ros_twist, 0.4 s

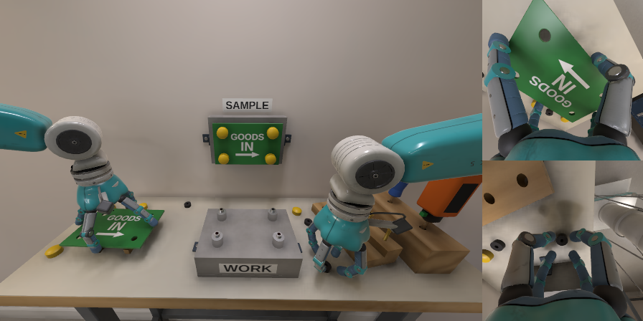R 378 -177 32, 0 -1 -100, -56 83 0, 34, tips 0 -23 123, 23 0 123, 0 24 123, -24 0 123. L 449 293 50, 1 -1 -100, -100 3 -1, 104, tips 0 59 124, 89 0 114, 0 -58 124, -89 0 114. Base. Head 0 25. Camera 168 0 347, 91 0 -42, 0 -100 0

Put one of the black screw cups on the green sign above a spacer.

right_twist: {linear: {x: 0.000, y: 0.000, z: 0.000}, angular: {x: 0.00, y: 0.00, z: 0.00}}
right_gripper: {position: 0.034}
right_thumb: {thumb_x: 0.000, thumb_y: 0.000, thumb_z: 0.000}
right_index: {index_x: 0.000, index_y: 0.000, index_z: 0.000}
right_middle: {middle_x: 0.000, middle_y: 0.000, middle_z: 0.000}
right_ring: {ring_x: 0.000, ring_y: 0.000, ring_z: 0.000}
left_twist: {linear: {x: -0.006, y: -0.086, z: 0.090}, angular: {x: 0.00, y: 0.00, z: 0.00}}
left_gripper: {position: 0.089}
left_thumb: {thumb_x: 0.000, thumb_y: 0.019, thumb_z: 0.002}
left_index: {index_x: -0.016, index_y: 0.000, index_z: 0.008}
left_middle: {middle_x: 0.000, middle_y: -0.022, middle_z: 0.004}
left_ring: {ring_x: 0.013, ring_y: 0.000, ring_z: 0.008}
cmd_vel: {linear: {x: 0.000, y: 0.000}, angular: {z: 0.000}}
head: {pan: 0.00, tilt: 0.00}
